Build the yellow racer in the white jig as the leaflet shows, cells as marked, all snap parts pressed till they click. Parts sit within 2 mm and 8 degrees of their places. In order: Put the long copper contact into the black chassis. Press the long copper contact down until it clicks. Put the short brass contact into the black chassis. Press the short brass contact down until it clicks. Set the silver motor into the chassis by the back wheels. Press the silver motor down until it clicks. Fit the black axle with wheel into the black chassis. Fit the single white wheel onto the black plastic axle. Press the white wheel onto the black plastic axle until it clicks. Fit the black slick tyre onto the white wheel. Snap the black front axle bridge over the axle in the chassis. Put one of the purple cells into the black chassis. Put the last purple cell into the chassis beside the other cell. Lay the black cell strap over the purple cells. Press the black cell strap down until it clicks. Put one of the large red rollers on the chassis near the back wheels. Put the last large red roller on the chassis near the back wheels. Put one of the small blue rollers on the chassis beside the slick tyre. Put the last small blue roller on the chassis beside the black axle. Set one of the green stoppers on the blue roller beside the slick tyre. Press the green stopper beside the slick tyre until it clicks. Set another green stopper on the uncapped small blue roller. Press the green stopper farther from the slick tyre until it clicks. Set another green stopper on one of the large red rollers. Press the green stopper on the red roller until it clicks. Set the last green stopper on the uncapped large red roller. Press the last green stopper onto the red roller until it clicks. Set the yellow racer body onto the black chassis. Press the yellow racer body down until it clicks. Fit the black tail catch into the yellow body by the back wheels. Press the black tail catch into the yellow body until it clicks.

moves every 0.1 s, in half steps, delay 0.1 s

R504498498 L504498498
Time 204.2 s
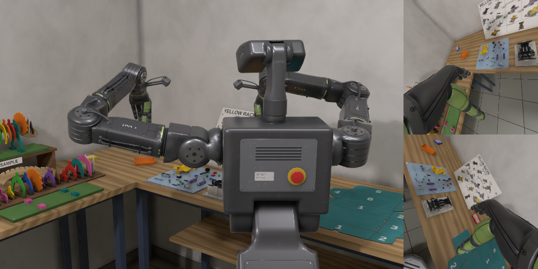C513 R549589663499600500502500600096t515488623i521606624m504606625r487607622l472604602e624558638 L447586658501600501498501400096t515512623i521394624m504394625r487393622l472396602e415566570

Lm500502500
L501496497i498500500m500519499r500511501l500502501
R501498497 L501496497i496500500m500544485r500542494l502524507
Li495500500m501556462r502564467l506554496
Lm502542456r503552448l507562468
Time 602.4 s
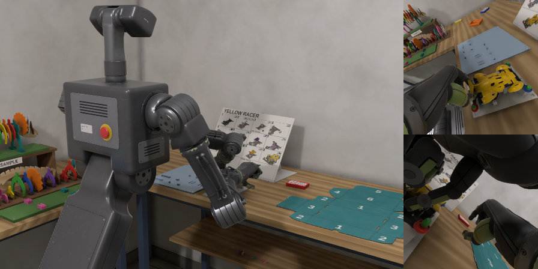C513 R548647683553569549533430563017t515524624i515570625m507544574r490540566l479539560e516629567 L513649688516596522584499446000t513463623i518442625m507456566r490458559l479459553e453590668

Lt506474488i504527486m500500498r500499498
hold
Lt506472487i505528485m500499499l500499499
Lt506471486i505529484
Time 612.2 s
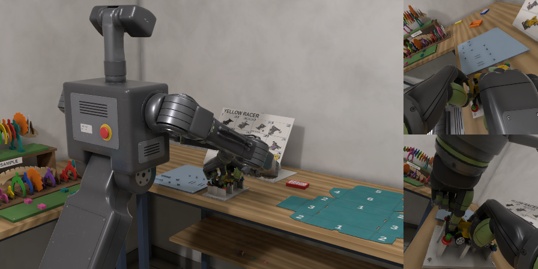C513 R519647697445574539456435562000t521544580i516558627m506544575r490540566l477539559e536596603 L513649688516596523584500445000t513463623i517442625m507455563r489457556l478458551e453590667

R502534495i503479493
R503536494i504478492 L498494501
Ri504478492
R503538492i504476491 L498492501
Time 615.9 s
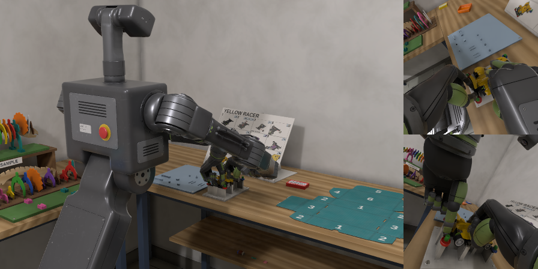C513 R518647698444573540457434561000t521545581i516554626m506544575r490540566l477539559e534597605 L514649683533594509576479439004t515467624i516439626m506456574r490460566l479461559e444591677

L502502499
hold
Ri507468484
Ri507469484 Li499500500
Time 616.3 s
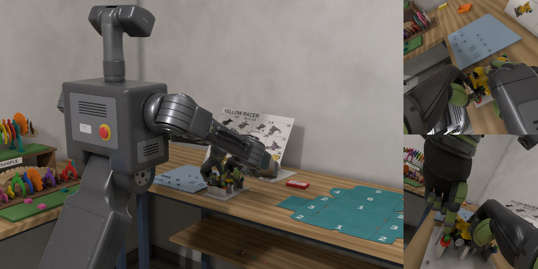C513 R518647698444573540457434561000t521545581i516553626m506544575r490540566l477539559e534597605 L514649684533594509576479439004t515467624i516439626m506456574r490460566l479461559e444591677

hold
Ri507468483
Ri508466482 Li500501500
hold
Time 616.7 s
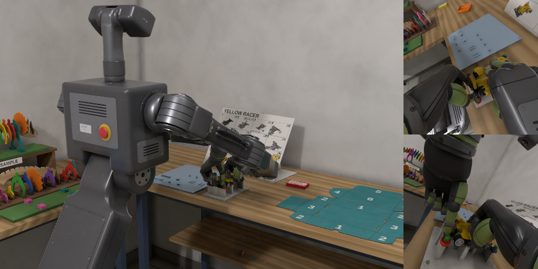C513 R518647698444573540457434561000t521545581i516553626m506544575r490540566l477539559e534597605 L514649684533594509576479439004t515467624i515439626m506456574r490460566l479461559e444591677

hold
Ri507468484 Lt500500501
hold
Ri507468483
Ri507467483
Li499501499
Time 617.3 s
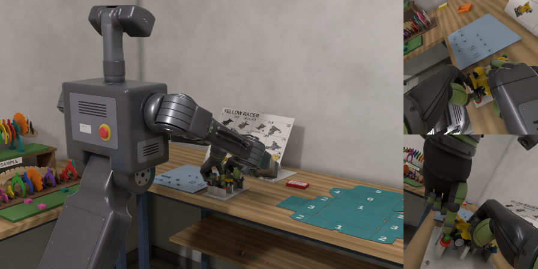C513 R518647698444573540457434561000t521545581i516553626m506544575r490540566l477539559e534597605 L514649684533594509576479439004t515466625i516439626m506456574r490460566l479461559e444591677

hold
Lt499501499
Ri507467482
hold
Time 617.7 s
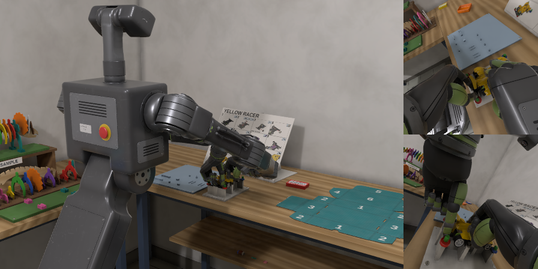C513 R518647698444573540457434561000t521545581i516553626m506544575r490540566l477539559e534597605 L514649684533594509576479439003t515466625i516440625m506456574r490460566l479461559e444591677

Lt500501500
R508544485i507468483 L503500501
L504500503
L505500504i499500500
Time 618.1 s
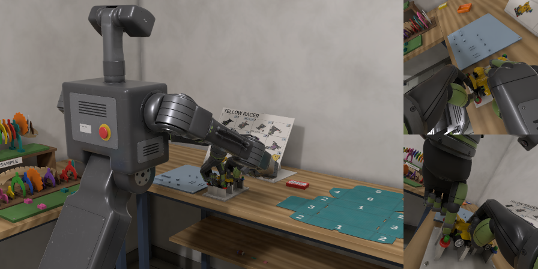C513 R518647699444573540457434561000t521545581i516552626m506544575r490540566l477539559e534597605 L514649684533594508576479439004t515466624i516440625m506456574r490460566l479461559e444591677

hold
L505500504
L505500506
Li499500500
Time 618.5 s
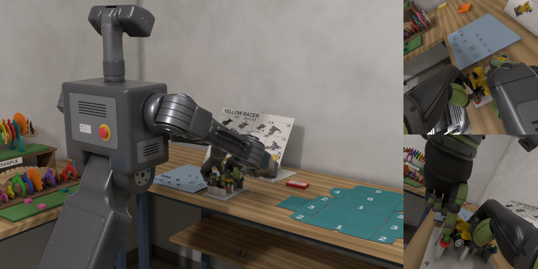C513 R518647699444573540457434561000t521545581i516552626m506544575r490540566l477539559e534597605 L514649684533594508576479439004t515467624i516440625m506456574r490460566l479461559e445591677

hold
hold
hold
L505500506
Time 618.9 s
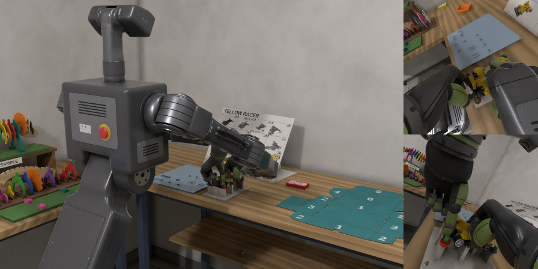C513 R518647699444573540457434561000t521545581i516552626m506544575r490540566l477539559e534597605 L514649684533594508576479439004t515467624i515440625m506456574r490460566l479461559e445591677

L506502508
L507502510t501500501
L507500510
L510500511
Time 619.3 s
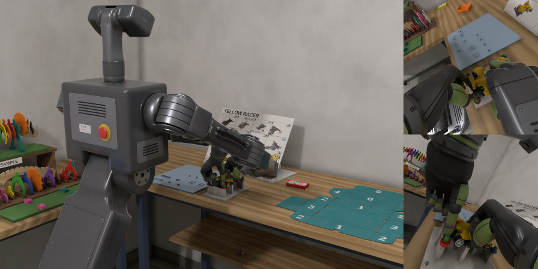C513 R518647698444573540457434561000t521545581i516552626m506544575r490540566l477539559e534597605 L514649684533594508576479439004t515467625i515439625m506456574r490460566l479461559e445591677

L511500512t500501500
L510502515i500501500
L511502517
L512502519
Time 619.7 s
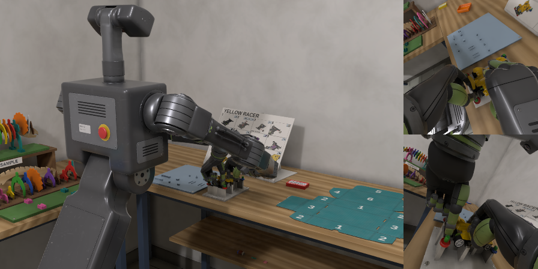C513 R518647698445573540457434561000t521545581i516552626m506544575r490540566l477539559e534597605 L514649684532594508576479439004t515466625i515439625m506456574r490460566l479461559e445591677

hold
L515502519
R509546486 L516502521i500502500
L515502524
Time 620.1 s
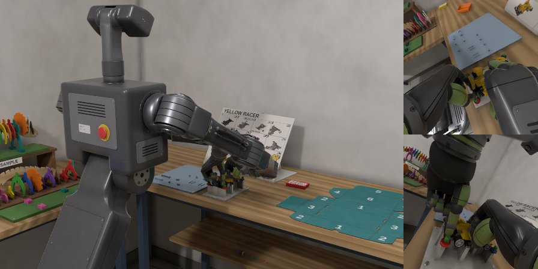C513 R518647698445573540457434561000t521545581i516552626m506544575r490540566l477539559e534597606 L514649684532594507577479439004t515466624i515438626m506456574r490460566l479461559e446591676

Lt500502500
hold
Li500503499
Lt499502500
Li500504499
L516502526
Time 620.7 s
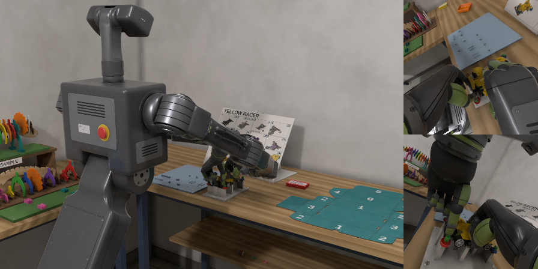C513 R518647698445573540457434561000t521545581i516552626m506544575r490540566l477539559e533597606 L514649684532595507577479439005t515467624i515438626m506456574r490460566l479461559e446591676

hold
L518502526
L519502528i501504499
L520502530t500502501i501505499
L521502532
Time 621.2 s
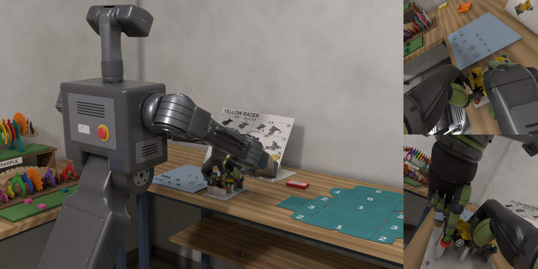C513 R518647698445573540457434561000t521545581i516552626m506544575r490540566l477539559e533597606 L514649684531595507577479440005t515467624i515438626m506456574r490460566l479461559e446590676

R509546486 L522502534
L523504535i501506499
L506504503500500500500
L507504505
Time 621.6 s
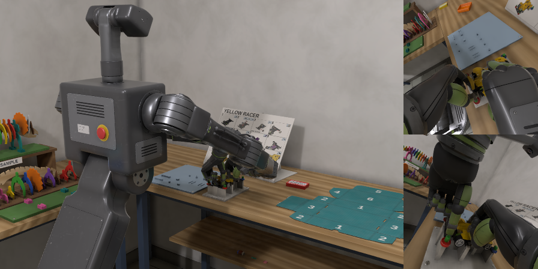C513 R518647698445573540457434562000t521545581i516553626m506544575r490540566l477539559e533597606 L514649685531595506577479440005t515467624i515438626m506456574r490460566l479461559e447590675

R509546486 L508506507498502501500t499502501i501505499
Lt499503501
Li500502499
hold
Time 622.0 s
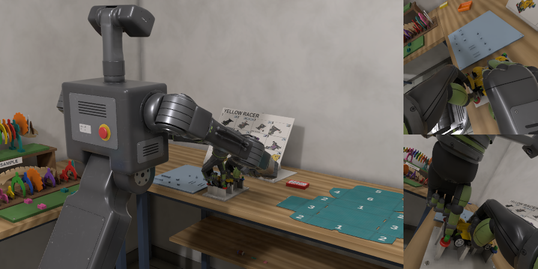C513 R518647698444573540457434561000t521545581i516553626m506544575r490540566l477539559e534597606 L515649684530595505578479441001t516465625i516443625m506456574r490460566l479461559e447591676

Lt498504500i500500499
Li500499500
L505502506i500498500
L505502504t498505501
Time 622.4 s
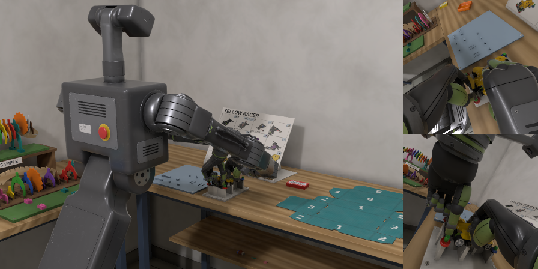C513 R518647698444573540457434561000t521545581i516553626m506544575r490540566l477539559e534597606 L515649684530595505577479440001t516465624i516443624m506456574r490460566l479461559e446591676

L504502503t497505501i499498501
R508544485 L501502502i499497501
R508542485 L500502500
R508538485 L500502500t497505501i499497501
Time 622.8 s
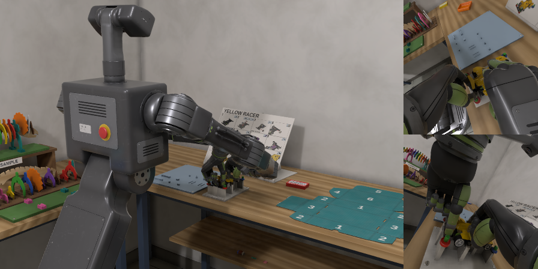C513 R518647698444573540457434561000t521545581i516553626m506544575r490540566l477539559e534597605 L514649684531595506577479440002t515466624i516442625m506456574r490460566l479461559e446591676

R508534485 L499502498t498505501
R508530485 L498500496i499497501
R508526485 L495498496t499505501
R506520486 L495496496i499496501
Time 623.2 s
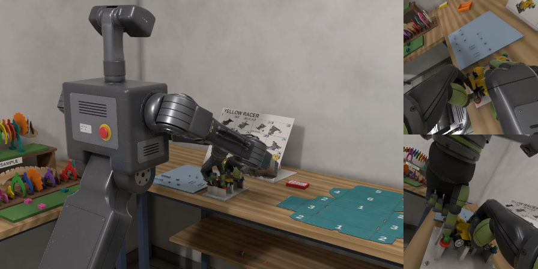C513 R518647698445573539457434562000t521545581i516552626m506544575r490540566l477539559e535596604 L514649684531595506577479440003t514467624i516441625m506456574r490460566l479461559e445591676

R508514485i507468482 L496492493e501490506
R510508484 L498488492i500495501e504482507
R513502482 L499486494t500502500i499496500e504482507
R515500481 L501490497i500499500e505488504
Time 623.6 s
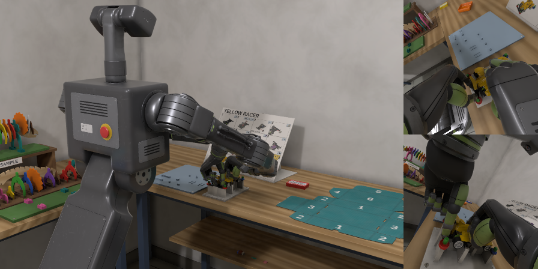C513 R518646699445574538456435562000t521545581i517549625m506544575r490540566l477539559e537595603 L513648684531595506577479440007t514469625i515438626m506456574r490460566l479461559e445590678

Lt501497500i500501500
Ri507471484 L501496497t501496500
R512508485i507472484
hold
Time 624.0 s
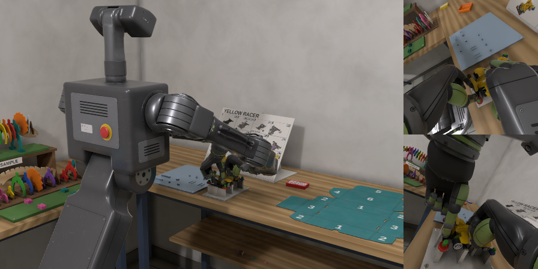C513 R518645698445574538456435563000t521545581i517549625m506544575r490540566l477539559e538595601 L513647684531595505577479440007t514469625i516438626m506456574r490460566l479461559e445588679

hold
hold
L502500495
hold
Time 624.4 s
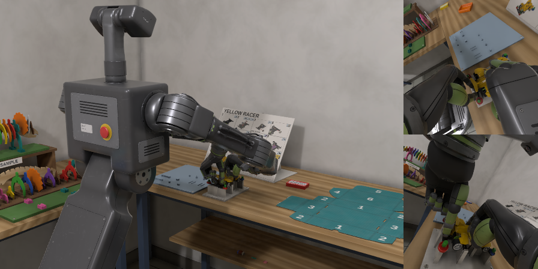C513 R518645698445574539456435563000t521545581i517548625m506544575r490540566l477539559e538595601 L513647684531595505577479440005t514467625i516438626m506456574r490460566l479461559e445588679

L503498496
hold
hold
hold
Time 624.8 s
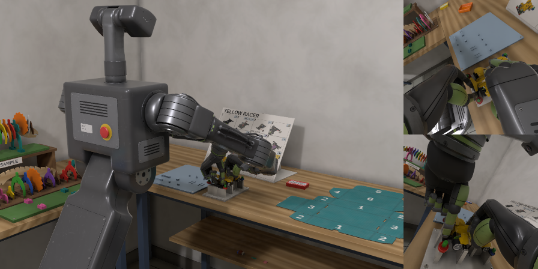C513 R518645698445574539456435563000t521545581i517548625m506544575r490540566l477539559e538595601 L513647683531595505577479440005t514467625i516438626m506456574r490460566l479461559e445588678

hold
hold
Ri506473484
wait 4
Ri506472484
hold
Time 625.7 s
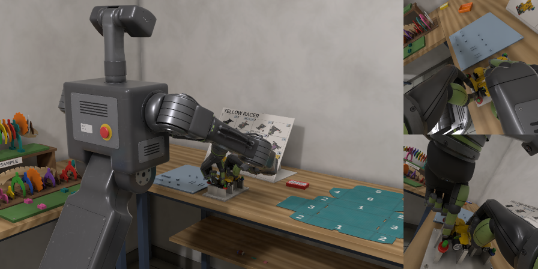C513 R518645698445574539456435563000t521545581i517548624m506544575r490540566l477539559e538595601 L513647683531595505577479440005t514467625i516438626m506456574r490460566l479461559e445588678

Ri506473485
hold
hold
hold
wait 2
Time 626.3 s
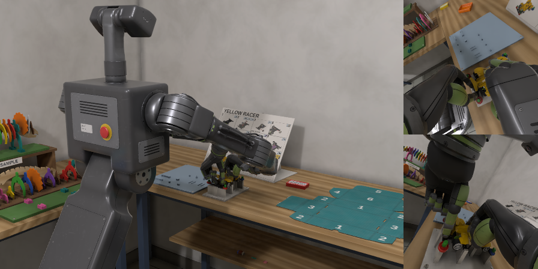C513 R518645698445574538456435563000t521545581i517548625m506544575r490540566l477539559e538595601 L513647683531595505577479440005t514467625i516438626m506456574r490460566l479461559e445588678

hold
hold
hold
hold
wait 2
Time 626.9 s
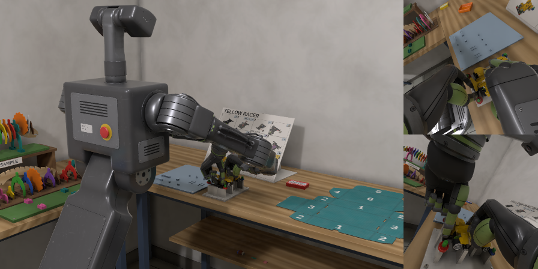C513 R518645698445574538456435563000t521545581i517548625m506544575r490540566l477539559e538595601 L513647683531595505577479440005t514467625i516438626m506456574r490460566l479461559e445588678

hold
Ri506472484
hold
hold
hold
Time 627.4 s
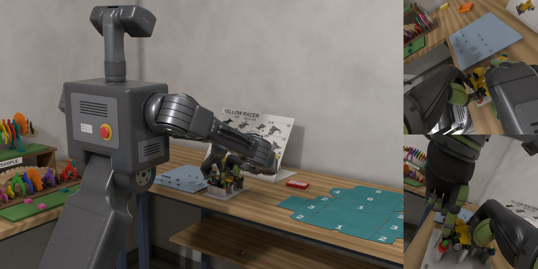C513 R518645698445574538456435563000t521545581i517548625m506544575r490540566l477539559e538595601 L513647683531595505577479440005t514467625i516438626m506456574r490460566l479461559e445588678

hold
Ri506473484
hold
hold
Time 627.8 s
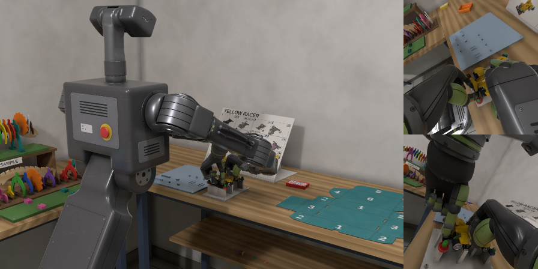C513 R518645698445574539456435563000t521545581i517548625m506544575r490540566l477539559e538595601 L513647683531595505577479440005t514467625i516438626m506456574r490460566l479461559e445588678

hold
Ri506472484
hold
hold
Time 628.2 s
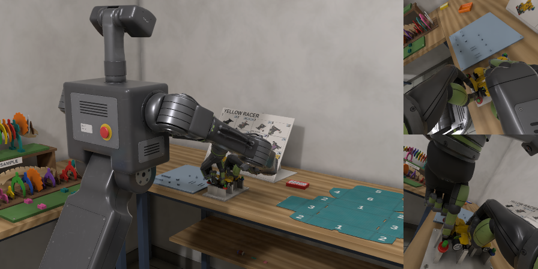C513 R518645698445574539456435563000t521545581i517548625m506544575r490540566l477539559e538595601 L513647683531595505577479440005t514467625i516438626m506456574r490460566l479461559e445588678

Ri506472484
hold
hold
hold
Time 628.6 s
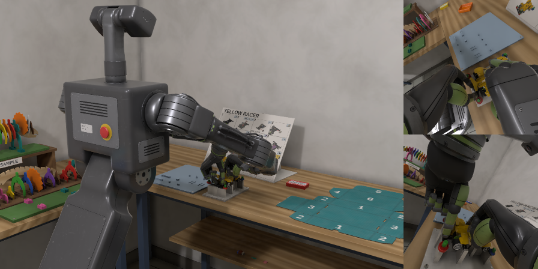C513 R518645698445574539456435563000t521545581i517548625m506544575r490540566l477539559e538595601 L513647683531595505577479440005t514467625i516438626m506456574r490460566l479461559e445588678

hold
hold
hold
hold
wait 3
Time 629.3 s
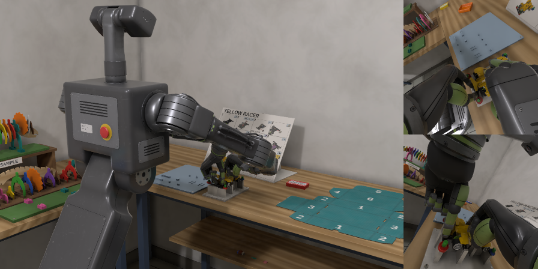C513 R518645698445574539456435563000t521545581i517548625m506544575r490540566l477539559e538595601 L513647683531595505577479440005t514467625i516438626m506456574r490460566l479461559e445588678

hold
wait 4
R508508489 L497492499t500509500i499491500
R506506495 L496486500
R504502495 L496488500
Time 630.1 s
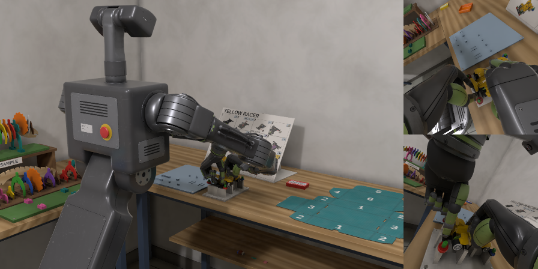C513 R518645699445574538456436563000t521545581i517546624m506544575r490540566l477539559e538595601 L513646684530595506577479440010t514470625i515435626m506456574r490460566l479461559e445588679

R503498494i506475485
R511488487
R523480479
R546486467
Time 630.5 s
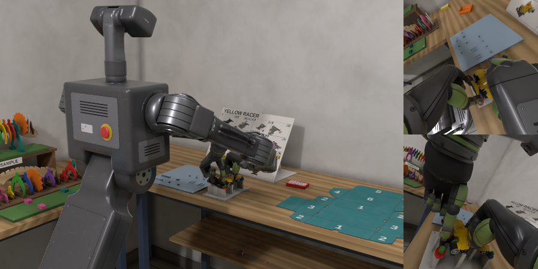C513 R518642699446575538456436563000t521544580i519540621m506544575r490540566l477539559e539594601 L513645684530595506577479440018t514475625i515430626m506456574r490460566l479461559e445588680

R565494457i504485491
R562492458501506497500t500501500i498507504
R558496460500512496500i497513506
R556500461501520493500i498512505
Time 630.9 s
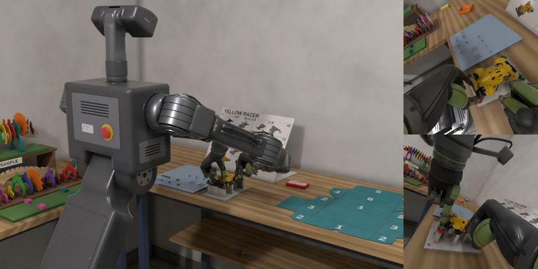C513 R532641690449576540457437565000t521543581i519537620m506544575r490540566l477539559e545591594 L513645683530595506577479440018t514476625i515430626m506456574r490460566l479461559e445588679

R553500463503530492500i499507503
R540504472503538489500i499504502
R525506483504544486500
R512506489504546486500
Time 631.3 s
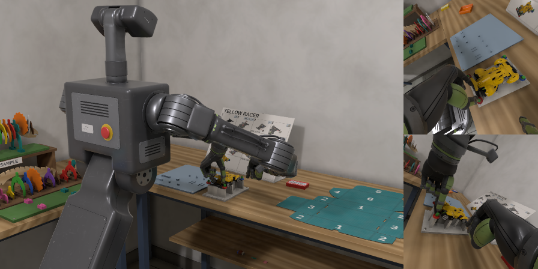C513 R543642684465578552470438573000t521544581i517547624m506544575r490540566l477539559e551591578 L513645684530595506577479440018t514476625i515430626m506456574r490460566l479461559e445588680

R505506493504548486500 L498498501502500499500
R502506495504548486500 L498498501504500503500
R501508497506548486500 L497500499505498506500
R501508497505548484500 L497500499509498509500
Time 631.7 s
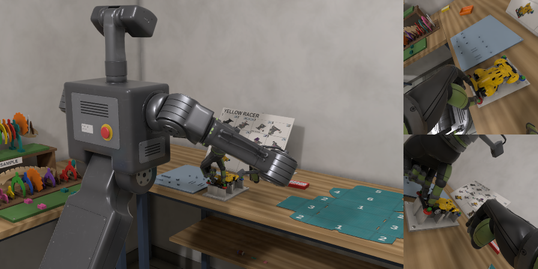C513 R546644683494578562491438578000t521544581i517547624m506544575r490540566l477539559e550596564 L513645684529595507578481440018t514476625i515430626m506456574r490460566l479461559e445587679

R499508498503548485500 L497500499513498511500
R500508500504548486500 L499500498513496511500
R500510500504548486500 L500502500513496511500
R501510502506548486500 L498502501512498510500
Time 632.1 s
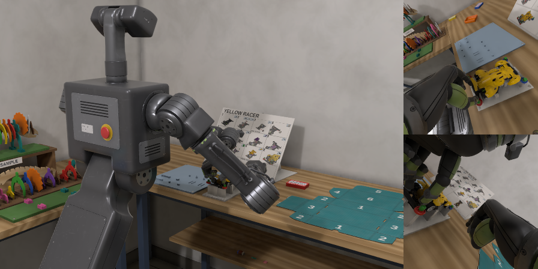C513 R548646682525576560513436576000t521544581i517547624m506544575r490540566l477539559e537614559 L513646684521596517580493441018t514476625i515430626m506456574r490460566l479461559e450587674

R499508503506548486500e402568529 L497500499508498507500t501500500
R499508503502542487500e416548533
R497506504503532489500e434534533 Lt501501499
R496504502502518495500
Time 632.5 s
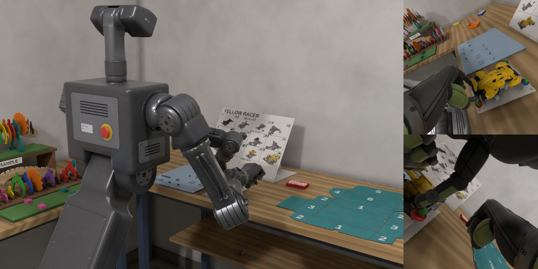C513 R549648682550571550530432567000t521544581i517547624m506544575r490540566l477539559e517628563 L513647684516596522581499441018t515475625i515430626m506456574r490460566l479461559e453587670

R496498502501506497500
hold
L497498499
R496498500 Lt499500501
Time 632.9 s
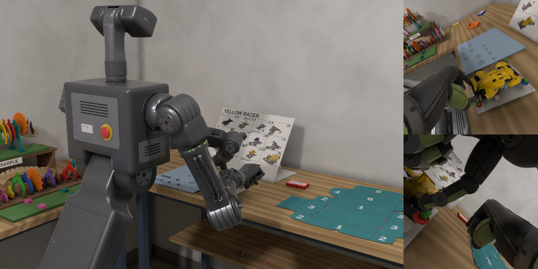C513 R550649682554570548532431564000t521544581i517547624m506544575r490540566l477539559e513630566 L513647684516596522581499441018t515475624i515430626m506456574r490460566l479461559e453587670

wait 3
Lt500501500
hold
L496498500
L495498503
